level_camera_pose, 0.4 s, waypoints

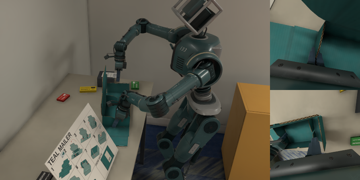R -82 813 1569, -7 98 -17, -1 17 99, 0. L -89 968 1303, -38 93 0, 0 0 100, 3. Base. Camera 986, 1 49 87, 100 -3 0
R479703642493598483499517599000 L478742576462593500500500600003 B500500500

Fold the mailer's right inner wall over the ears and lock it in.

R480718655500588453500547588000 L478745576462593501500499600000
